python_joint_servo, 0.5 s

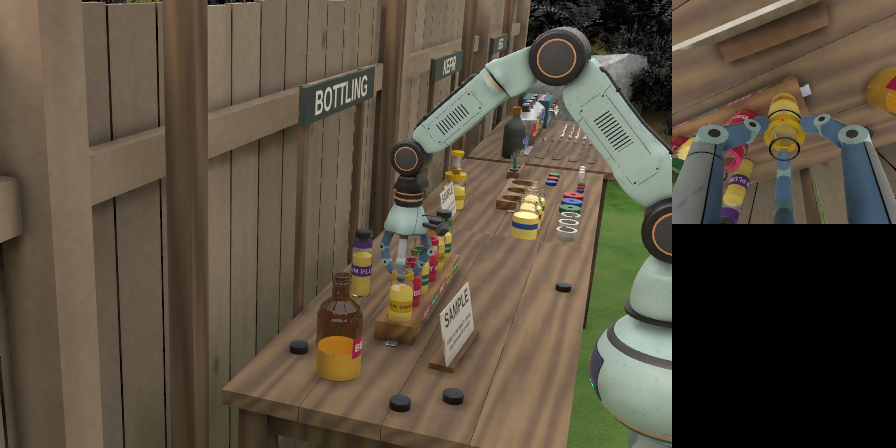R joints 3 29 101 1 44 -41, 499 -29 150, 0 0 -100, 79 61 0, 41, tips 0 -28 146, 25 15 146, -25 14 146. Torso joints 307. Base. Camera 117 1528 743, 31 -90 -30, -94 -34 4
arm.servo_j([0.058, 0.510, 1.761, 0.011, 0.776, -0.724])
arm.gripper.move(0.041)
arm.move_thumb(0.000, -0.028, 0.146)
arm.move_index(0.025, 0.015, 0.146)
arm.move_middle(-0.025, 0.014, 0.146)
torso.move(0.307)
base.move(0.000, 0.000, 0.000)

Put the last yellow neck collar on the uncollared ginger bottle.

arm.servo_j([0.058, 0.510, 1.761, 0.011, 0.775, -0.724])
arm.gripper.move(0.046)
arm.move_thumb(0.000, -0.031, 0.146)
arm.move_index(0.028, 0.017, 0.146)
arm.move_middle(-0.028, 0.016, 0.146)
